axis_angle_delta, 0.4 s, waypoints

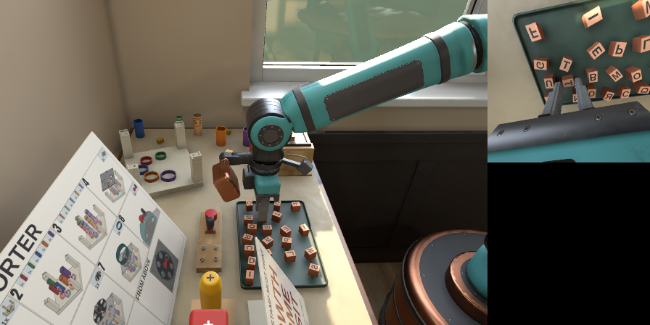R 776 -6 32, 0 0 -100, -6 100 0, 24. Camera 871 588 572, -7 -82 -56, -100 6 3

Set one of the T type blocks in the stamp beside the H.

position: 0.0 0.0 -0.6; gripper: 0.0
